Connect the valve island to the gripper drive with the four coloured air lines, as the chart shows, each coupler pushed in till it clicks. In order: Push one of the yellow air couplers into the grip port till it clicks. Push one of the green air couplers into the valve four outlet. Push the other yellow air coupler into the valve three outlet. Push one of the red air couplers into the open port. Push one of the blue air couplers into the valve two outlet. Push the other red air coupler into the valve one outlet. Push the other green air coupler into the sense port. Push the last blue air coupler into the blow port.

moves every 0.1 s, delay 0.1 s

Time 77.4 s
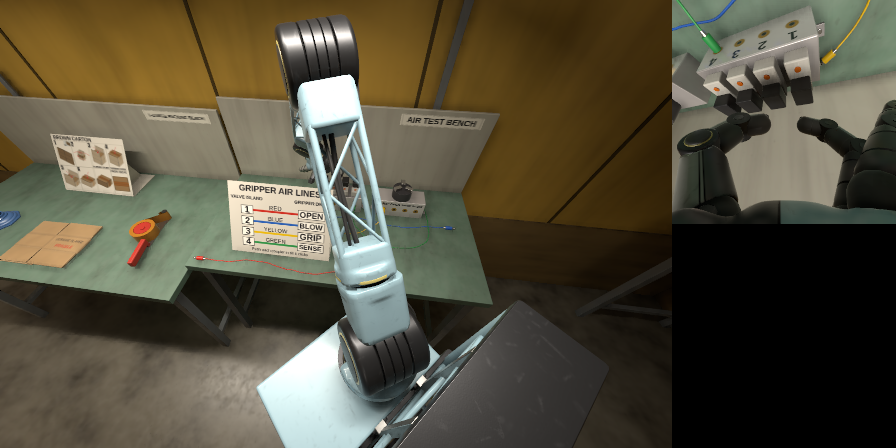C549 R491676477523584549409501541032t500471658i530625657m500527660r470624658e494535364

R491499507489476487500
R491499507489476488500
R491498507488476488500
R491499507487477488500
R490501507486477489500
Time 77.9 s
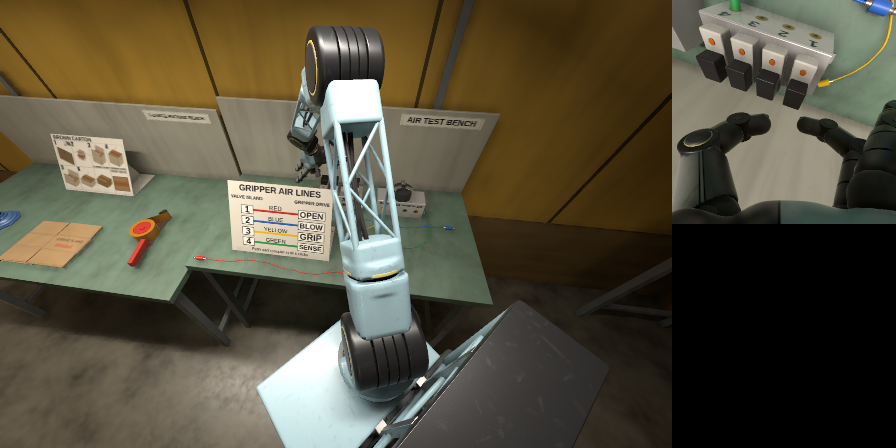C549 R486675481523588541404529493032t500471658i530625657m500527660r470624658e505539371

R490501507486476490500
R491502507485476491500
R490502507485476491500
R490503507485476492500e510522520
R490503506485477493500e508524520
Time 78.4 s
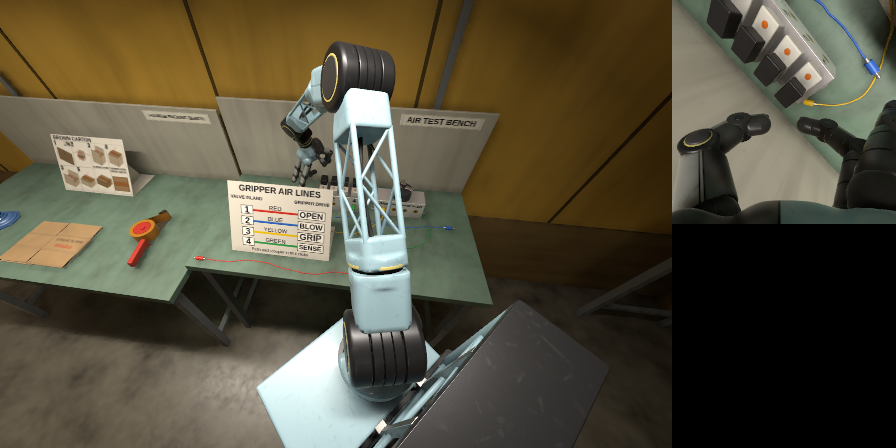C549 R481676484525593527426537444032t500471658i530625657m500527660r470624658e511548380

R490504507485476493500e503526520
R489505507485476494500
R488505507485476495500
R488505507485476496500
R488506507486476496500
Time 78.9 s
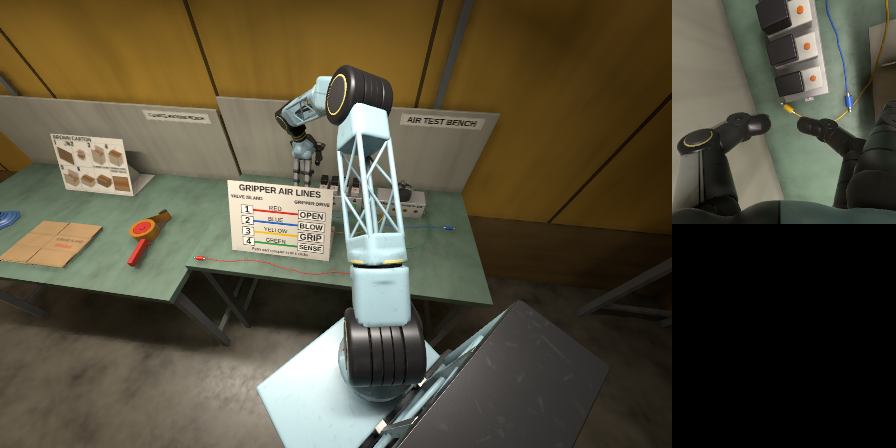C549 R475678488528595512464522409032t500471658i530625657m500527660r470623658e513562391

R488506507488478497500
R488506507490481498500
R489505507493484499500
R489506506495487499500
R489505504496491500500
